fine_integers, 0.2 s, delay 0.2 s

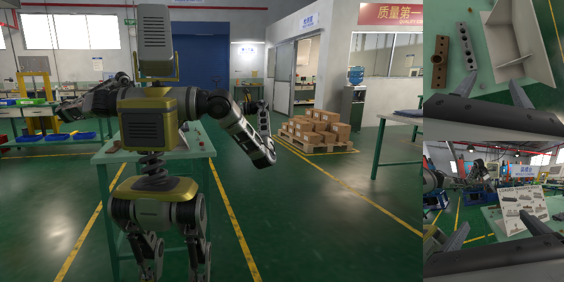R 386 -190 249, 9 99 -7, 97 -8 22, 110. L 437 252 230, 51 -15 -85, -9 -99 13, 70. Base. Camera -834 -318 424, 95 14 -26, 14 -99 -2
38637,-18960,24931,-12243,-13862,-13949,11000,43711,25238,23004,28851,-771,8026,7000,0,0,0

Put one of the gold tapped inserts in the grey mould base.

38634,-18959,24929,-12237,-13861,-13947,11000,50031,29374,15782,30296,1764,5958,7000,-1,0,0
